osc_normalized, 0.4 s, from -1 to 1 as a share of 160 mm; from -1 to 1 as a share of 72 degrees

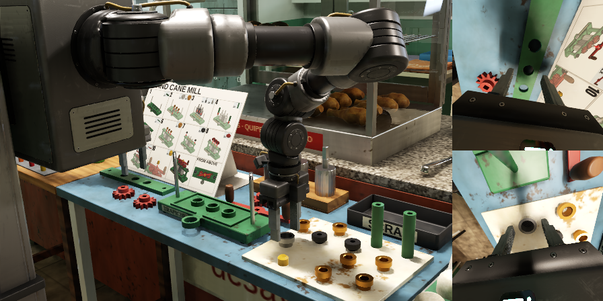R 406 -272 46, 0 0 -100, 100 -3 0, 56. L 473 330 47, 0 0 -100, 100 0 0, 57. Base. Camera -442 -908 557, 69 65 -30, 67 -74 -5

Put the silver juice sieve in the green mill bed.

[0.000, 0.000, -0.048, 0.000, 0.000, 0.000, 0.20, 0.000, 0.000, 0.000, 0.000, 0.000, 0.000, -0.03, 0.000, 0.000, 0.000]
